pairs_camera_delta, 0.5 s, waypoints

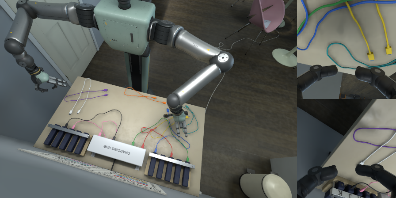R -672 -62 933, 6 65 76, 90 -36 23, 26, tips 0 -23 129, 23 101 130, 0 21 130, -23 103 129. L 228 152 924, 36 52 77, 8 -84 53, 25, tips 0 22 129, 23 -102 129, 0 -21 131, -23 -103 129. Base. Camera 966, 5 -46 -89

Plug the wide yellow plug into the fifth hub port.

R: position x=+1 y=+0 z=-1 grip=-1 thumb thumb_x=+0 thumb_y=+0 thumb_z=+0 index index_x=+0 index_y=+2 index_z=-1 middle middle_x=+0 middle_y=+0 middle_z=+0 ring ring_x=+0 ring_y=+0 ring_z=+0 | L: position x=+54 y=-24 z=+71 rotation rx=+1.8 ry=-8.4 rz=-16.0 thumb thumb_x=+0 thumb_y=+0 thumb_z=+0 index index_x=+0 index_y=+0 index_z=+0 middle middle_x=+0 middle_y=+0 middle_z=+0 ring ring_x=+0 ring_y=+0 ring_z=+0 | base forward=+0 left=+0 turn_left=+0.0
